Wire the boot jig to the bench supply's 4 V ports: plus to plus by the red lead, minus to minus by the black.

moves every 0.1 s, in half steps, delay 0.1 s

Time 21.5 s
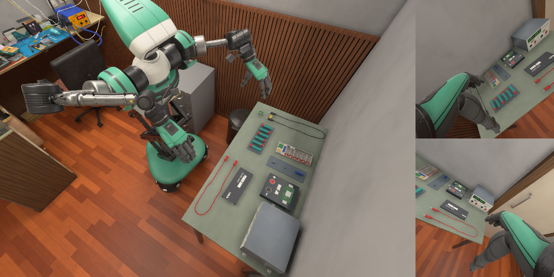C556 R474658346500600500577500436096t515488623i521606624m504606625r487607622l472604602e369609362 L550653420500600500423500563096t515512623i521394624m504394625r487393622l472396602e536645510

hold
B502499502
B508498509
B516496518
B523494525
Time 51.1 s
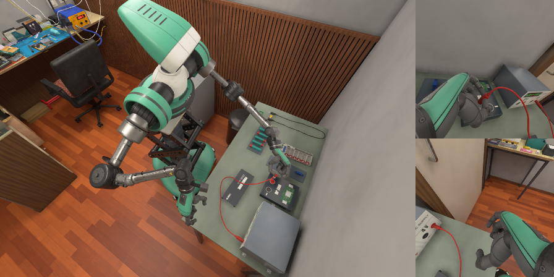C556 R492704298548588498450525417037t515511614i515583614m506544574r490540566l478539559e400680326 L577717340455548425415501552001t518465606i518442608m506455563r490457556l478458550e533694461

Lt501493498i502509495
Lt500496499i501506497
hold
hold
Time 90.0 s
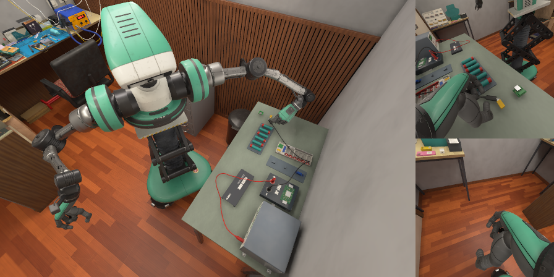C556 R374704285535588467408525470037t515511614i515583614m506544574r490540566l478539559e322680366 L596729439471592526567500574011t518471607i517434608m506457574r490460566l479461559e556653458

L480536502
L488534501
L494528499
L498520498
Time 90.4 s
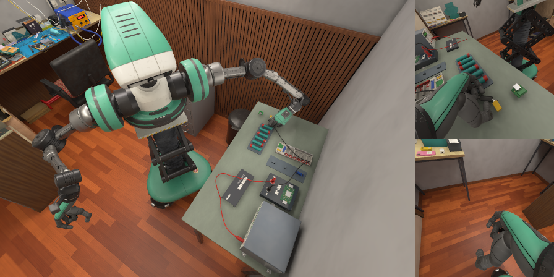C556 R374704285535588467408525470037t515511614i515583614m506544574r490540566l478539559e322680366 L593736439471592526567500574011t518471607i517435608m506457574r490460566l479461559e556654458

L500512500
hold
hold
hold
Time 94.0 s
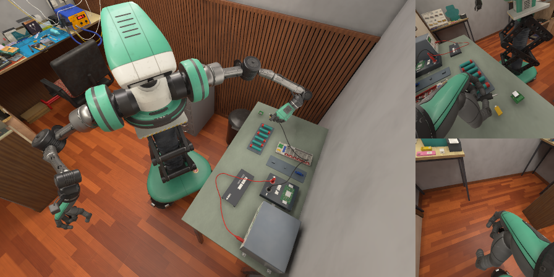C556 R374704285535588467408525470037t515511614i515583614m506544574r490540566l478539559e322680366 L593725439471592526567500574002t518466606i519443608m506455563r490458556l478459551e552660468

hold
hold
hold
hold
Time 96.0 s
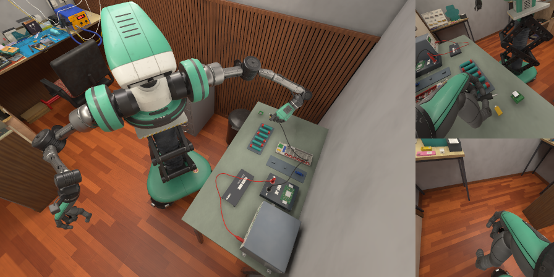C556 R374704285535588467408525470037t515511614i515583614m506544574r490540566l478539559e322680366 L593725439471592526567500574002t518466606i519443608m506455563r490458556l478459551e552660468

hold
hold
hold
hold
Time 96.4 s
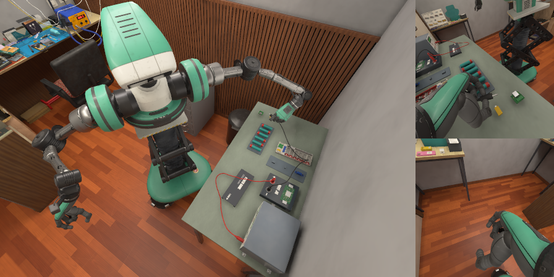C556 R374704285535588467408525470037t515511614i515583614m506544574r490540566l478539559e322680366 L593725439471592526567500574002t518466606i519443608m506455563r490458556l478459551e552660468

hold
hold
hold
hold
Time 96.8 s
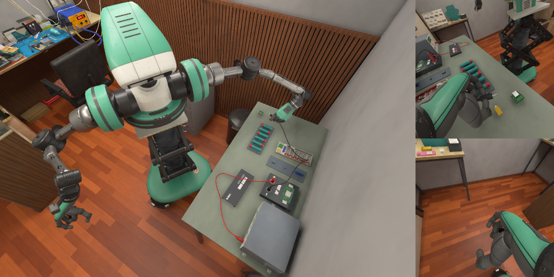C556 R374704285535588467408525470037t515511614i515583614m506544574r490540566l478539559e322680366 L593725439471592526567500574002t518466606i519443608m506455563r490458556l478459551e552660468

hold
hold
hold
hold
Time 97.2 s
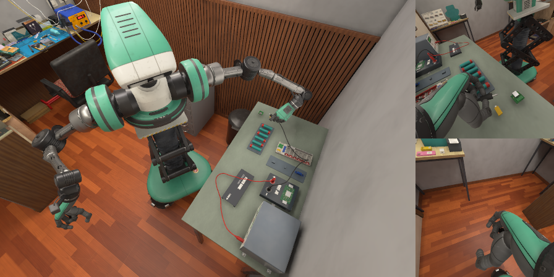C556 R374704285535588467408525470037t515511614i515583614m506544574r490540566l478539559e322680366 L593725439471592526567500574002t518466606i519443608m506455563r490458556l478459551e552660468

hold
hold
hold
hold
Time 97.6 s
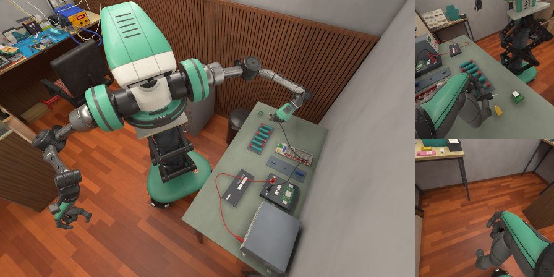C556 R374704285535588467408525470037t515511614i515583614m506544574r490540566l478539559e322680366 L593725439471592526567500574002t518466606i519443608m506455563r490458556l478459551e552660468

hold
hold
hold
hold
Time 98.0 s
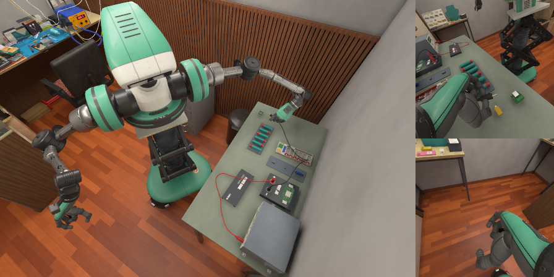C556 R374704285535588467408525470037t515511614i515583614m506544574r490540566l478539559e322680366 L593725439471592526567500574002t518466606i519443608m506455563r490458556l478459551e552660468

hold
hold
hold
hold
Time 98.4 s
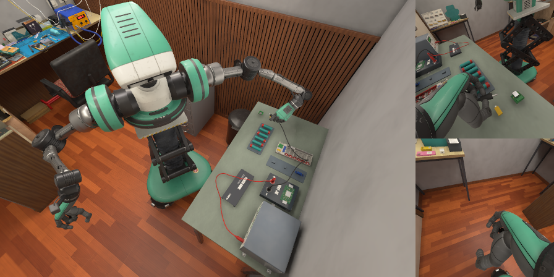C556 R374704285535588467408525470037t515511614i515583614m506544574r490540566l478539559e322680366 L593725439471592526567500574002t518466606i519443608m506455563r490458556l478459551e552660468

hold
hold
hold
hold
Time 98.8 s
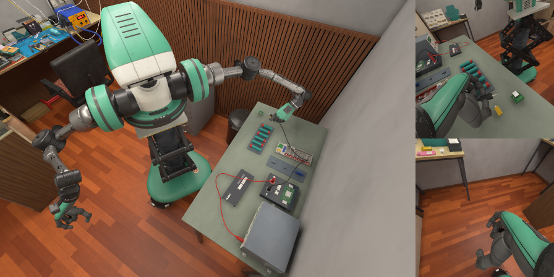C556 R374704285535588467408525470037t515511614i515583614m506544574r490540566l478539559e322680366 L593725439471592526567500574002t518466606i519443608m506455563r490458556l478459551e552660468

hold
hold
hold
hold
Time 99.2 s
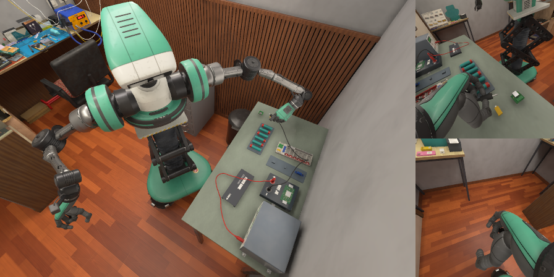C556 R374704285535588467408525470037t515511614i515583614m506544574r490540566l478539559e322680366 L593725439471592526567500574002t518466606i519443608m506455563r490458556l478459551e552660468

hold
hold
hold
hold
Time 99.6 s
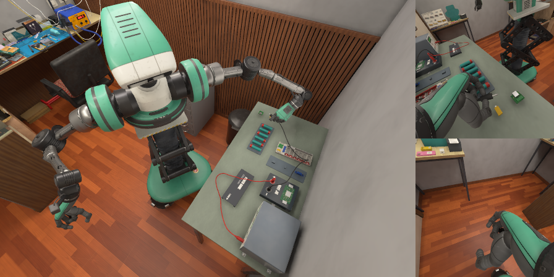C556 R374704285535588467408525470037t515511614i515583614m506544574r490540566l478539559e322680366 L593725439471592526567500574002t518466606i519443608m506455563r490458556l478459551e552660468

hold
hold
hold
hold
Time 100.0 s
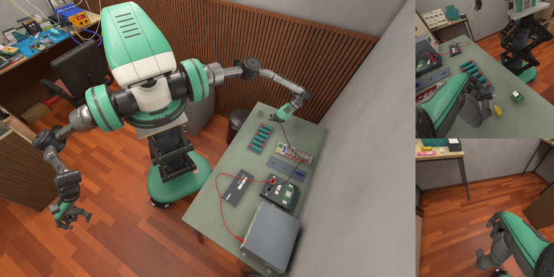C556 R374704285535588467408525470037t515511614i515583614m506544574r490540566l478539559e322680366 L593725439471592526567500574002t518466606i519443608m506455563r490458556l478459551e552660468

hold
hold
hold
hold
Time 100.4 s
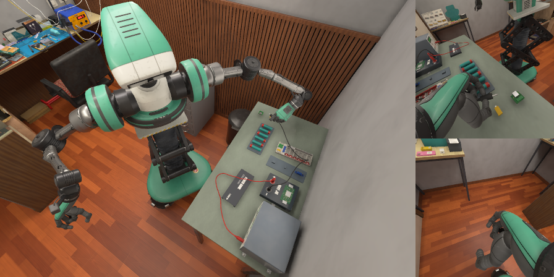C556 R374704285535588467408525470037t515511614i515583614m506544574r490540566l478539559e322680366 L593725439471592526567500574002t518466606i519443608m506455563r490458556l478459551e552660468

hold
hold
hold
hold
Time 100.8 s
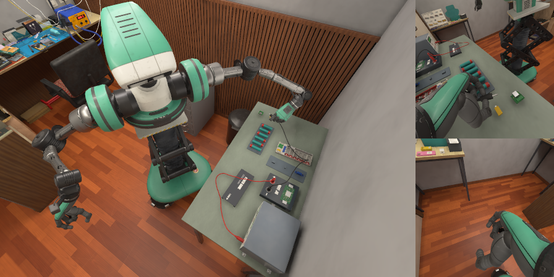C556 R374704285535588467408525470037t515511614i515583614m506544574r490540566l478539559e322680366 L593725439471592526567500574002t518466606i519443608m506455563r490458556l478459551e552660468

Lt501496498i500505497r500499500
hold
hold
hold
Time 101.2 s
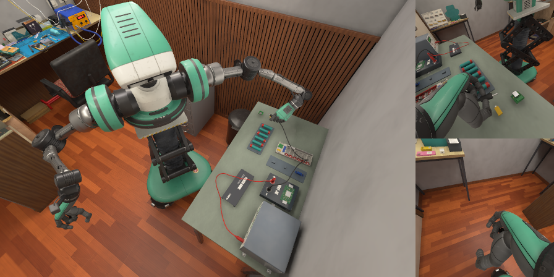C556 R374704285535588467408525470037t515511614i515583614m506544574r490540566l478539559e322680366 L593725439471592526567500574002t519466606i518443607m506455563r490457556l478459551e552660468

hold
hold
hold
hold
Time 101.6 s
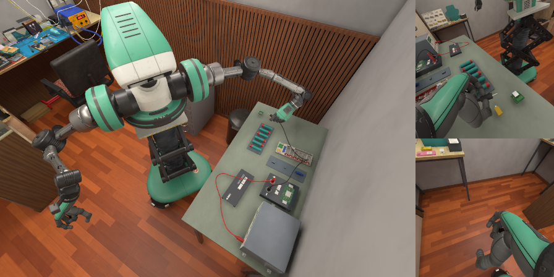C556 R374704285535588467408525470037t515511614i515583614m506544574r490540566l478539559e322680366 L593725439471592526567500574002t519466606i518443607m506455563r490457556l478459551e552660468

hold
hold
hold
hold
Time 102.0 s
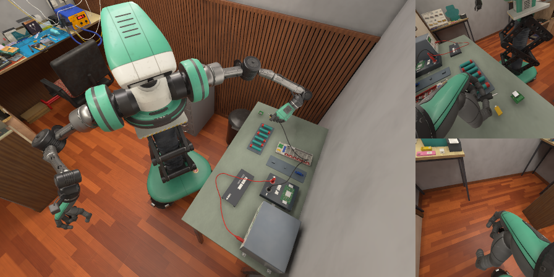C556 R374704285535588467408525470037t515511614i515583614m506544574r490540566l478539559e322680366 L593725439471592526567500574002t519466606i518443607m506455563r490457556l478459551e552660468

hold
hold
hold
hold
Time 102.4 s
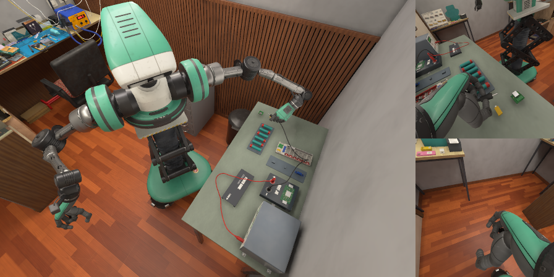C556 R374704285535588467408525470037t515511614i515583614m506544574r490540566l478539559e322680366 L593725439471592526567500574002t519466606i518443607m506455563r490457556l478459551e552660468

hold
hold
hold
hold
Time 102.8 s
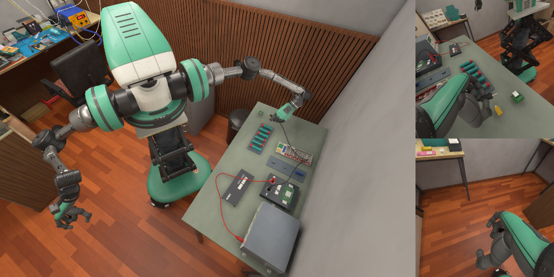C556 R374704285535588467408525470037t515511614i515583614m506544574r490540566l478539559e322680366 L593725439471592526567500574002t519466606i518443607m506455563r490457556l478459551e552660468

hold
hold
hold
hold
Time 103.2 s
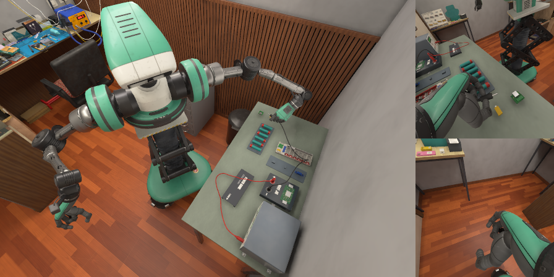C556 R374704285535588467408525470037t515511614i515583614m506544574r490540566l478539559e322680366 L593725439471592526567500574002t519466606i518443607m506455563r490457556l478459551e552660468

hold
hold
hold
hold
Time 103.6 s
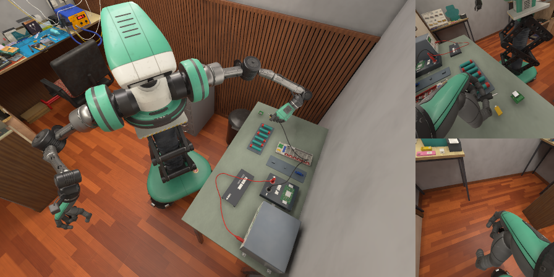C556 R374704285535588467408525470037t515511614i515583614m506544574r490540566l478539559e322680366 L593725439471592526567500574002t519466606i518443607m506455563r490457556l478459551e552660468

L497490496497494495500
L496480493495488487500
L498472492494484479500
L498464490492480473500
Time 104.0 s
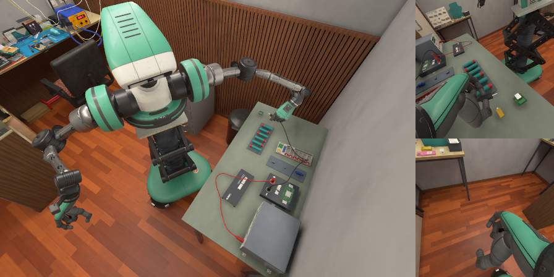C556 R374704285535588467408525470037t515511614i515583614m506544574r490540566l478539559e322680366 L593721437480596520560496580002t519466606i518443607m506455563r490457556l478459551e546667476

L498462488490476471500
L497462486490474471500e452532545
L494464481488474474500e455528538
L491466475489474476500
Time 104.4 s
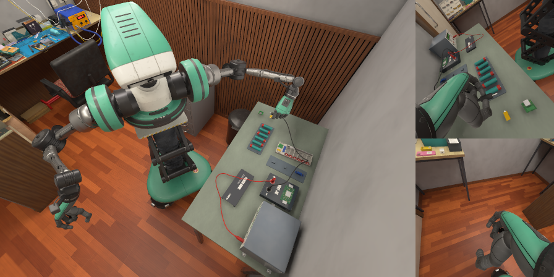C556 R374704285535588467408525470037t515511614i515583614m506544574r490540566l478539559e322680366 L593714434496599511544492589002t519466606i518443607m506455563r490457556l478459551e536674486

L488468472489472476500t499496498
L488470470487472478500
L487470468486472481500
L484472464485470485500
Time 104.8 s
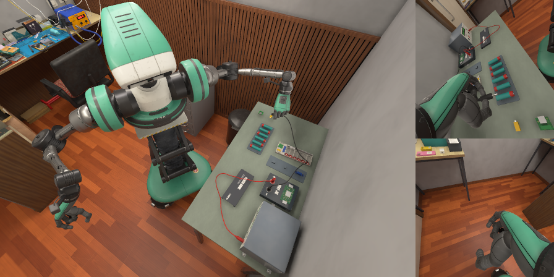C556 R374704285535588467408525470037t515511614i515583614m506544574r490540566l478539559e322680366 L591707427511599503523494597002t518466606i518443608m506455563r490457556l478459551e527681490

L482476461483468487500
L481478457483466489500
L481478457484466493500e469518509
L480478455482466493500e473512508
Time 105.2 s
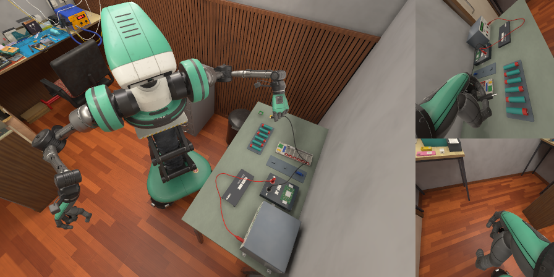C556 R374704285535588467408525470037t515511614i515583614m506544574r490540566l478539559e322680366 L587702418519598495497505600002t518466606i518443608m506455563r490457556l478459551e520686492

L478480454483466497500e476518503
L477484450482468500500e483518497
L477484448482468502500
L477484448482466504500
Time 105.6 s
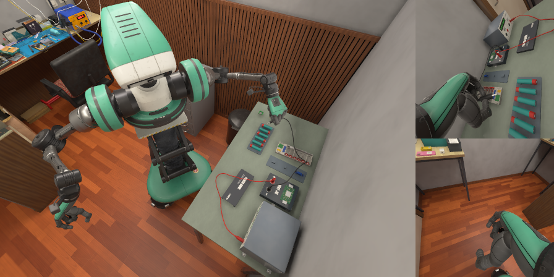C556 R374704285535588467408525470037t515511614i515583614m506544574r490540566l478539559e322680366 L582698407522597488473518594002t518466606i518443608m506455563r490457556l478459551e516689492

L474484446481466506500
L474486444481466508500t500494497i501506496
L474490442484466510500t500493497i502508496
L473490440484468512500t500492496i502509495
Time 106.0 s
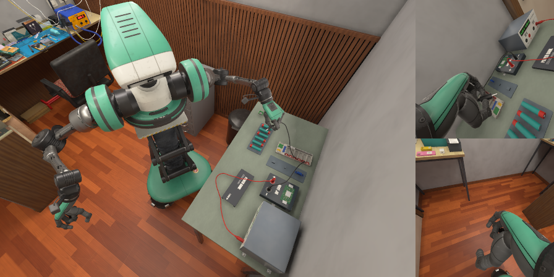C556 R374704285535588467408525470037t515511614i515583614m506544574r490540566l478539559e322680366 L577695394520596481448527581002t518466606i519443607m506455563r490457556l478459551e518692490

L471492441482468514500t500491496
L471492441482468514500t500489495i501510494
L471494441484468513500
L471494439485468515500t501488494i503511494
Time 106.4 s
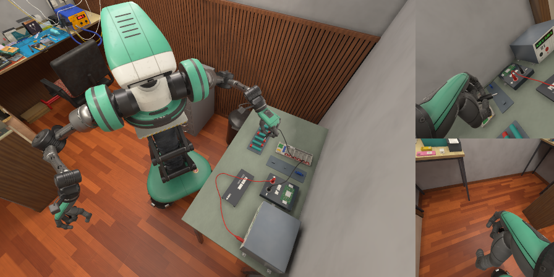C556 R374704285535588467408525470037t515511614i515583614m506544574r490540566l478539559e322680366 L570694381516595474428529563002t518466606i518443607m506455563r490457556l478459551e526692484

L470496437486470519500e563476458
L470498437486470519500e568464455
L470498437486470519500
L469500439486470519500
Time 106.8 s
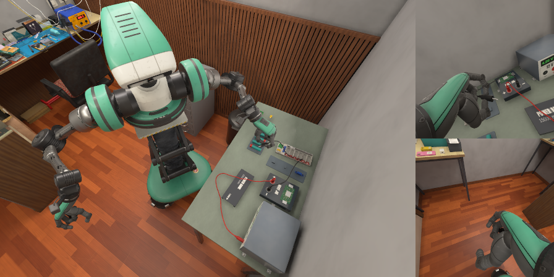C556 R374704285535588467408525470037t515511614i515583614m506544574r490540566l478539559e322680366 L563693367509594467412524542000t516465606i527445607m506455563r490457556l478459551e540685474

L472500445488472519500
L475502450491478516500t505489494i494509494
L479502457491480516500
L484504464493480514500
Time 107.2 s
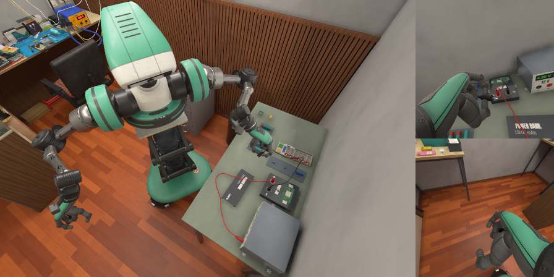C556 R374704285535588467408525470037t515511614i515583614m506544574r490540566l478539559e322680366 L558694356505592461404514523001t517465606i522444608m506455563r490457556l478459551e552670462

L485504468493482514500
L480502465495484513500i499511494
L477506460493482514500t502494497i499506497r500499499
L473508448492476518500t501495498i500505498
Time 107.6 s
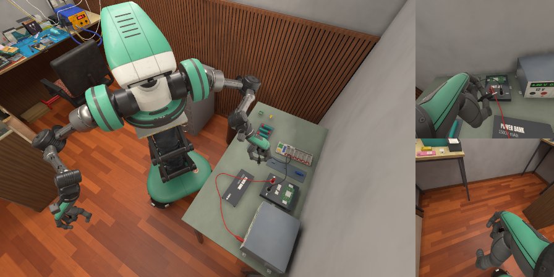C556 R374704285535588467408525470037t515511614i515583614m506544574r490540566l478539559e322680366 L554694349501590457401505509001t520466606i518443608m506455563r490457556l478459551e553680449

L469510441490472520500
L469510439490470520500
L469512441492470522500t500493497i501506496
L470512443492470522500t500495498i500505497
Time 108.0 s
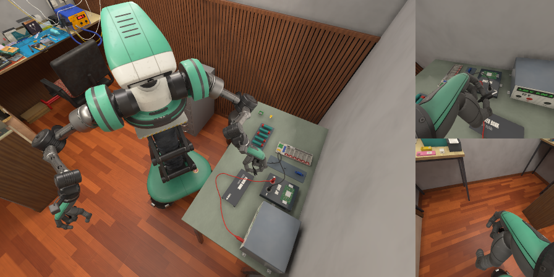C556 R374704285535588467408525470037t515511614i515583614m506544574r490540566l478539559e322680366 L547697335497587451402489487002t519466606i519443608m506455563r490456556l478459551e547692427

L470514445492470520500t501494497i501506497
L473516448492470520500t500493497i501507497e474508434
L475518448492470520500t500494497i501505497e489488445
L475518448492470522500e491480449
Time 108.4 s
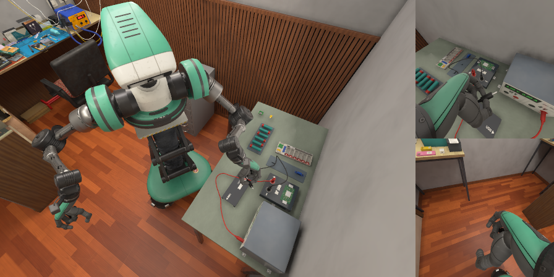C556 R374704285535588467408525470037t515511614i515583614m506544574r490540566l478539559e322680366 L541700323495584446410473466002t519466606i518443608m506455563r490456556l478459551e541694412

L475518450492470522500e487484450
L474520454494468522500t501493497i501507496e480490453
L476522456494468520500t501492496i502508495e472498455
L477522458494468520500t501495498i501505497e466502456
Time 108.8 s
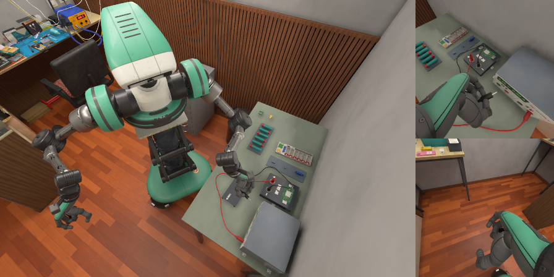C556 R374704285535588467408525470037t515511614i515583614m506544574r490540566l478539559e322680366 L536704312496580441426458448002t519466606i518443608m506455563r490456556l478459551e537691401

L479526459494468520500t500494497i501506497
L479526459496468519500t500495498i500505498
L477532458496468519500t500494498i501506497
L476540456496468519500t500493497i501507496
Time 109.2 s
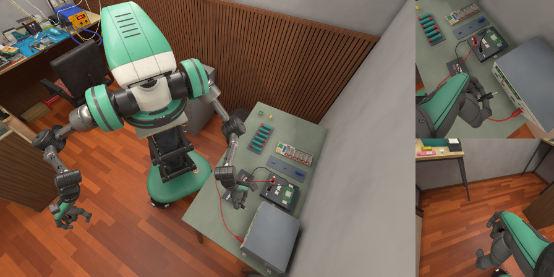C556 R374704285535588467408525470037t515511614i515583614m506544574r490540566l478539559e322680366 L531711303499578438448446433002t519466606i518443608m506455563r490456556l478459551e528693392

L478554455497472517500t501492496i502508495
L483566457497478513500t501491496i502509495
L487566466498486509500t501490495i502510494
L492554479t501488495i502511494
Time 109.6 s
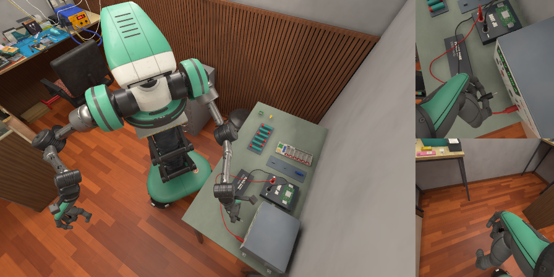C556 R374704285535588467408525470037t515511614i515583614m506544574r490540566l478539559e322680366 L527724294502577437466441427002t519466606i519443608m506455563r490456556l478459551e519693386

L496536491
L501516496
L502504500t501493496i499509495
L500500500t501496498i497506497
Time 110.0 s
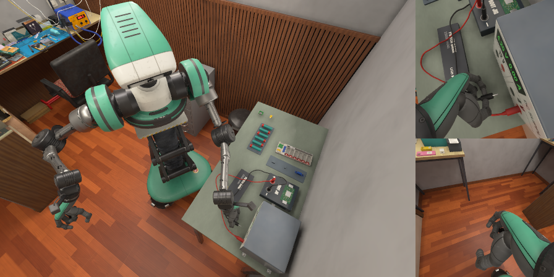C556 R374704285535588467408525470037t515511614i515583614m506544574r490540566l478539559e322680366 L527729292502577436467440427001t518465607i522443608m506455563r490456556l478459551e517694386

hold
Li500505497
hold
hold
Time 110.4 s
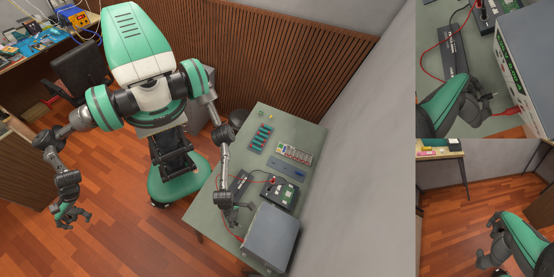C556 R374704285535588467408525470037t515511614i515583614m506544574r490540566l478539559e322680366 L527729292502577436467440427002t518466607i519443608m506455563r490456556l478459551e517694386

L510498488498498498500
L518498478497496495500e501480484
L520498477
L517500484500498498500
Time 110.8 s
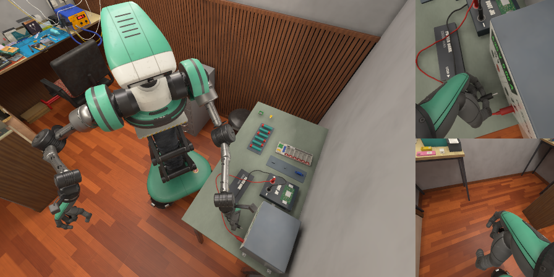C556 R374704285535588467408525470037t515511614i515583614m506544574r490540566l478539559e322680366 L530729288505576435466440427002t518466607i519443608m506455563r490456556l478459551e517691383

L511500492
L505498497
hold
hold
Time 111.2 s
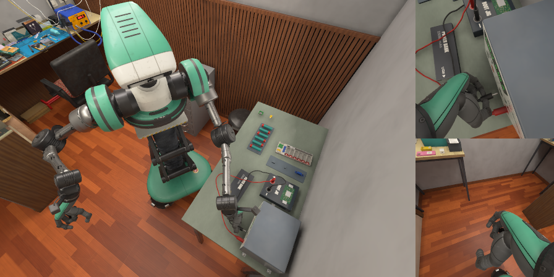C556 R374704285535588467408525470037t515511614i515583614m506544574r490540566l478539559e322680366 L531729287505576435467440427002t518466607i519443608m506455563r490456556l478459551e517689382

hold
L504498499
L509498496500502502500
L509498496
L507498496
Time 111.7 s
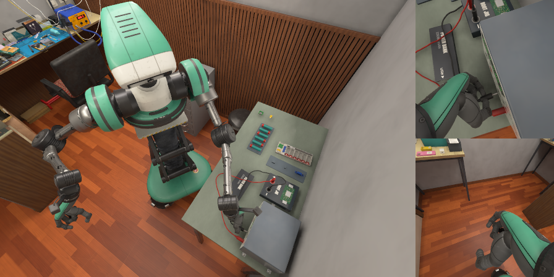C556 R374704285535588467408525470037t515511614i515583614m506544574r490540566l478539559e322680366 L533729287504576435467440427002t518466607i519443608m506455563r490456556l478459551e517689381

L506496499
L506494499
L508496500
L508496498
